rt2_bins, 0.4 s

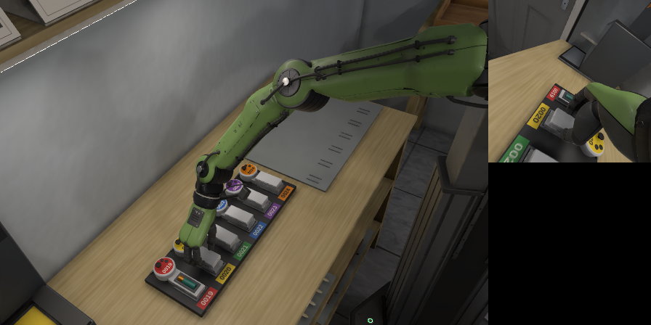R 97 -666 55, 0 4 -100, 92 -40 -1, 28, tips 14 25 124, 23 67 126, 6 68 125, -10 43 56. Base. Camera 636 -424 918, -70 -16 -70, -18 98 -5

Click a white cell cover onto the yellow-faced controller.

0 128 132 122 125 128 128 221 128 128 128 128 128 128 128 128 128 128 128 128 128 128 128
